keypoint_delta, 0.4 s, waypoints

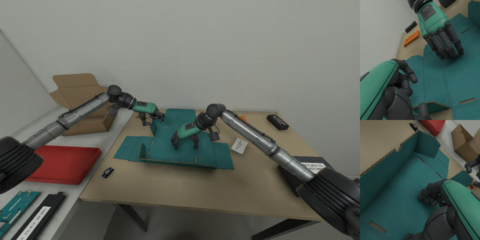R 16 435 345, -1 100 2, -100 -1 7, 68, tips 14 6 125, 21 89 126, 3 90 126, -12 90 122, -28 92 108. L -131 386 450, 23 97 3, -97 23 -8, 25, tips 17 -20 105, 16 -77 108, 6 -44 74, -10 -41 66, -22 -39 60. Base. Head 7 29. Camera 453, -1 63 78, 100 2 0

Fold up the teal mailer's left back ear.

R499511503486500497516502496t501510500i500500499m500505500r500500500l500500500 L542528498492501496503499497t500506502i500500499m500500500r500501499l500500501 B500500500
